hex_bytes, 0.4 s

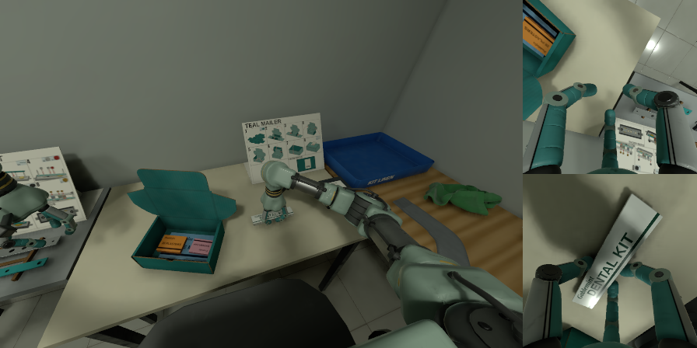R 45 597 428, 0 100 0, 29 0 -96, 36, tips 0 -35 146, 16 15 143, -16 15 143. L -528 402 243, 0 100 0, -35 0 -94, 44, tips 0 30 146, 26 -15 147, -26 -15 146. Base. Camera 1412, 0 65 76, 100 0 0

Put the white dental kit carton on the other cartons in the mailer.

84484F456800800800D9C800800800800800800800800800800800800800800800AF8800800800800800800800800800800800800
